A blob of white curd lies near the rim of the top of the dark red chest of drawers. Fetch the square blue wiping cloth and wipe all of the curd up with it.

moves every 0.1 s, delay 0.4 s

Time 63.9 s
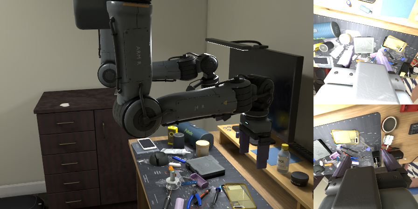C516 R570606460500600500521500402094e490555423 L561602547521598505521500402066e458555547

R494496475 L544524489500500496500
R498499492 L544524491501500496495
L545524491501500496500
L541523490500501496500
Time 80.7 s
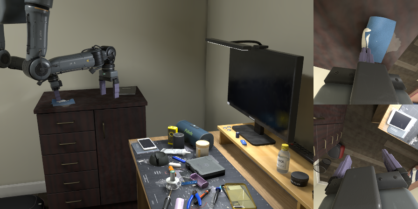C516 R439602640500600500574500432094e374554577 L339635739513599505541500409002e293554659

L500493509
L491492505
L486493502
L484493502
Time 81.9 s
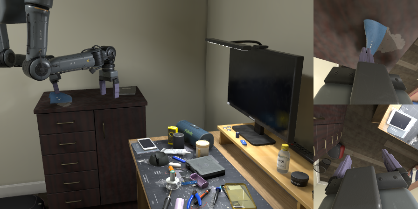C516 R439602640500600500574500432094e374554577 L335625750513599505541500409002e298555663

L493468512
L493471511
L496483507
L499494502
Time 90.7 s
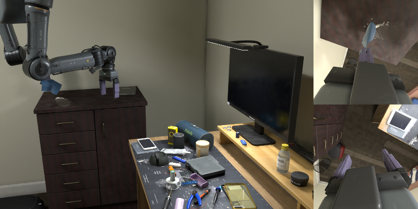C516 R439602640500600500574500432094e374554577 L316607767513599505541500409002e309554676

hold
hold
hold
hold
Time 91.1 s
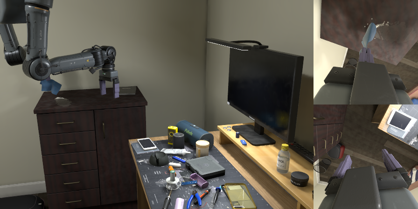C516 R439602640500600500574500432094e374554577 L316607767513599505541500409002e309554676

hold
hold
hold
hold
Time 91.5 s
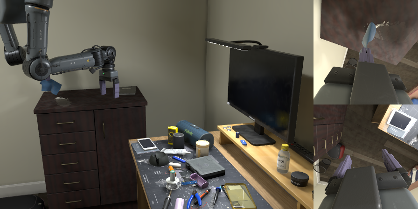C516 R439602640500600500574500432094e374554577 L316607767513599505541500409002e309554676

hold
L513500490
L527500480
L532502475
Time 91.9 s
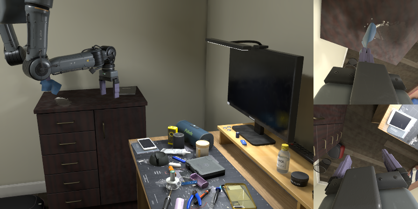C516 R439602640500600500574500432094e374554577 L316607767513599505541500409002e309554676

L530502477
L528503477
L526505477
L525506476
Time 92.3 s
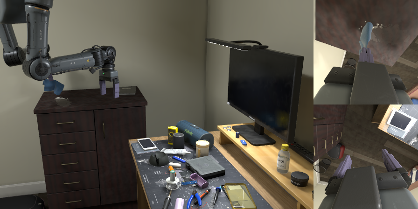C516 R439602640500600500574500432094e374554577 L324607761513599506541500409002e308554672

L522506478
L514504486
hold
hold
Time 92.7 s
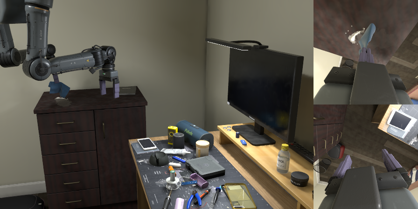C516 R439602640500600500574500432094e374554577 L336609751512599505541500409002e305554664

hold
hold
hold
hold
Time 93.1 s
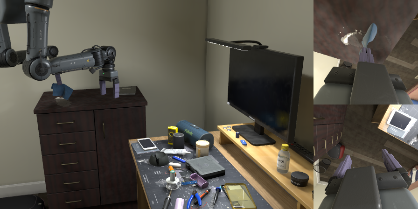C516 R439602640500600500574500432094e374554577 L341610747513599506541500409002e302554661

hold
hold
hold
hold
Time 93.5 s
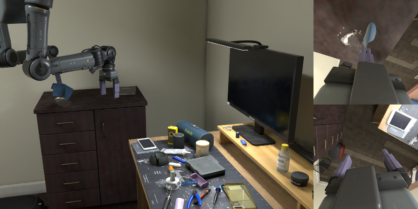C516 R439602640500600500574500432094e374554577 L341610747513599505541500409002e302554661

hold
hold
hold
hold
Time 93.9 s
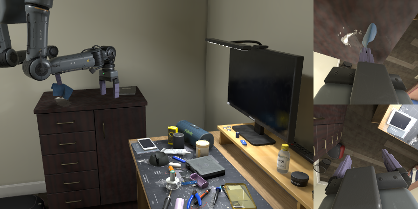C516 R439602640500600500574500432094e374554577 L341610747513599505541500409002e302554661

hold
hold
hold
hold
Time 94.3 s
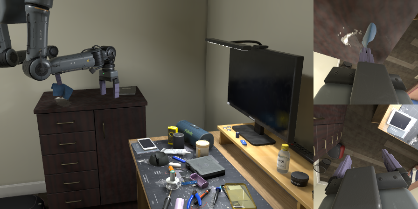C516 R439602640500600500574500432094e374554577 L341610747513599505541500409002e302554661

hold
hold
hold
hold
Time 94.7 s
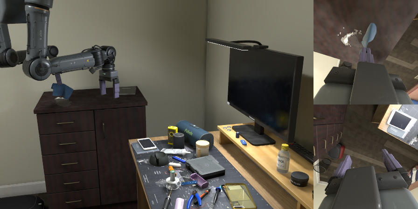C516 R439602640500600500574500432094e374554577 L341610747513599505541500409002e302554661

hold
hold
L499512507
L497524513
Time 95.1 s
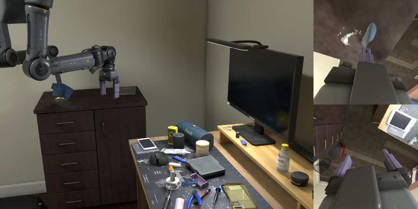C516 R439602640500600500574500432094e374554577 L341610747513599505541500409002e302554661

L495525517
L495521518
L494516520
L492512521
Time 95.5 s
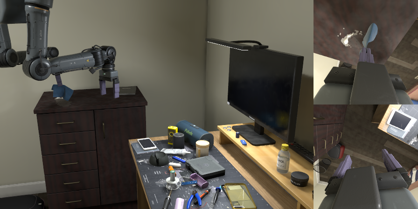C516 R439602640500600500574500432094e374554577 L341614748513599505541499409002e302555662

L492507520
L492504519
L494504518
L496504518
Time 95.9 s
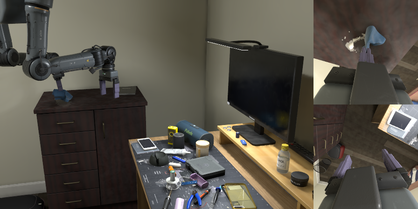C516 R439602640500600500574500432094e374554577 L338623757513599505541499409002e299555671

L499505516
L501506514
L498508511
L495509509
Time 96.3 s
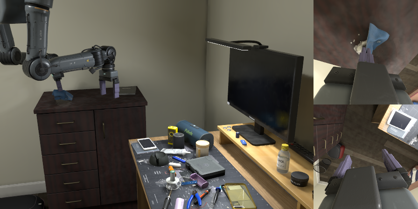C516 R439602640500600500574500432094e374554577 L335625765513599505541500409002e300554679

L493510507
L494510507
L498510509
L501509510
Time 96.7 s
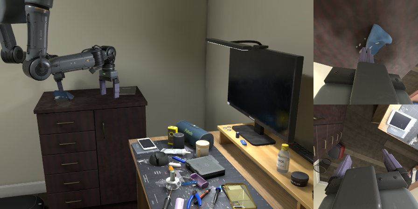C516 R439602640500600500574500432094e374554577 L334628771513599505541500409002e300553686

L499505510
L495500509
L494496509
L496493509
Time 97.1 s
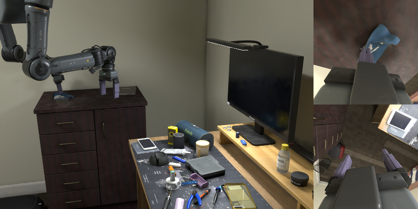C516 R439602640500600500574500432094e374554577 L333633775513599505541500409002e299552690

L500490510
L501489510
L498489508
L495488506
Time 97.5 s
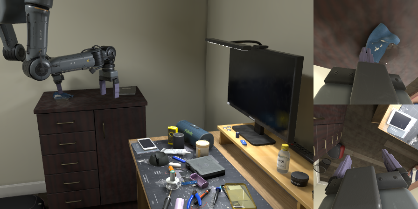C516 R439602640500600500574500432094e374554577 L331633779513599505541500409002e299551695

L494488505
L495488506
L498488507
L500487508
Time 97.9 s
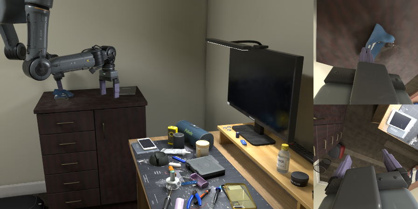C516 R439602640500600500574500432094e374554577 L330628783513599506541500409002e299550697

L500482507
L498477506
L497473505
L496472505
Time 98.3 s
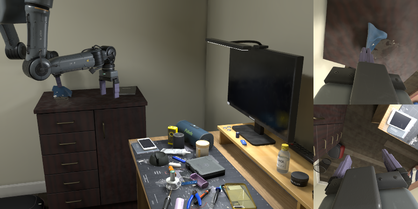C516 R439602640500600500574500432094e374554577 L329622785513599505541500409002e300549698

L497483503
L499495501
hold
hold
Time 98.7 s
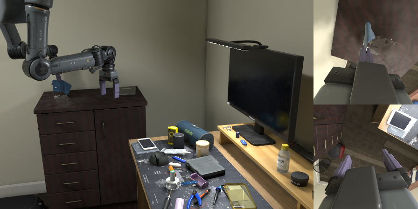C516 R439602640500600500574500432094e374554577 L328612788513599506541500409002e303549699

hold
hold
hold
hold
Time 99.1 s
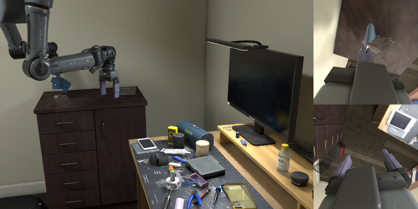C516 R439602640500600500574500432094e374554577 L327609788513599505541500409002e304549699

hold
hold
hold
hold
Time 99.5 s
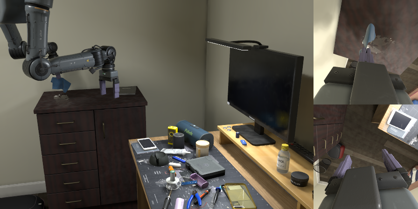C516 R439602640500600500574500432094e374554577 L327609788513599505541500409002e304549699

hold
hold
hold
hold
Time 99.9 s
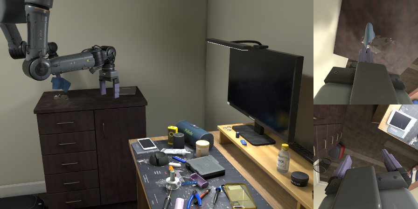C516 R439602640500600500574500432094e374554577 L327609788513599505541500409002e304549699

hold
hold
hold
hold
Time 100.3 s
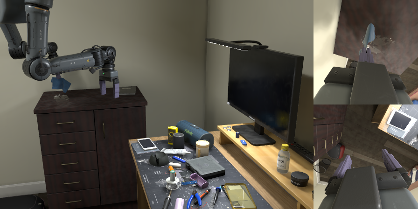C516 R439602640500600500574500432094e374554577 L327609788513599505541500409002e304549699

hold
hold
hold
hold
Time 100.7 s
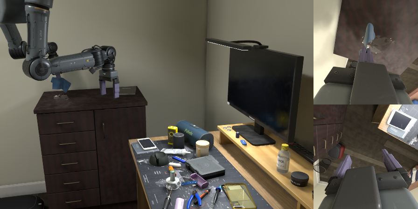C516 R439602640500600500574500432094e374554577 L327609788513599505541500409002e304549699

hold
hold
hold
hold
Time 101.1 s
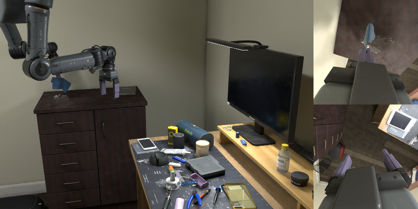C516 R439602640500600500574500432094e374554577 L327609788513599505541500409002e304549699

hold
hold
hold
hold
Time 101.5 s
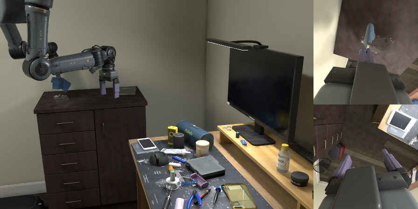C516 R439602640500600500574500432094e374554577 L327609788513599505541500409002e304549699

hold
hold
hold
hold
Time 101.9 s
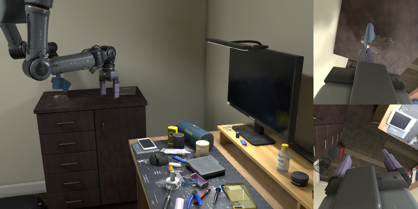C516 R439602640500600500574500432094e374554577 L327609788513599505541500409002e304549699

hold
hold
hold
hold
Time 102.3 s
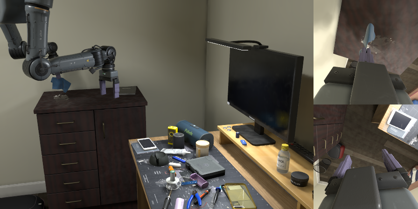C516 R439602640500600500574500432094e374554577 L327609788513599505541500409002e304549699

hold
hold
hold
hold
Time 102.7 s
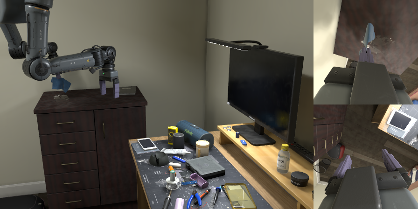C516 R439602640500600500574500432094e374554577 L327609788513599505541500409002e304549699

hold
hold
hold
hold
